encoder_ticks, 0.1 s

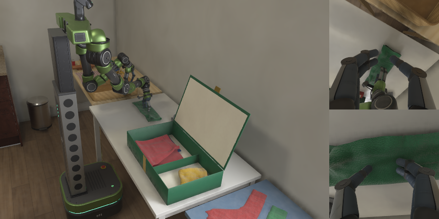R joints -37 33 52 -33 -108 -56, 539 55 31, 1 0 -100, 1 100 0, 53, tips 0 -36 146, 12 35 147, -12 35 147. L joints 1 -1 132 -14 -92 -164, 463 257 212, 0 1 -100, 93 38 0, 25, tips 0 21 145, 12 -21 146, -12 -21 146. Torso joints 678. Base. Camera -358 -1929 1185, 42 78 -47, 89 -45 5
1626,2419,2641,1678,818,1413,53,0,-36,146,12,35,147,-12,35,147,2062,2031,3544,1892,1005,178,25,0,21,145,12,-21,146,-12,-21,146,678,0,0,2048

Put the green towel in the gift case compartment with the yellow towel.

1626,2420,2632,1679,824,1417,53,0,-35,146,12,35,146,-12,35,147,2062,2031,3544,1892,1005,178,25,0,21,145,12,-20,146,-12,-21,147,678,0,0,2048
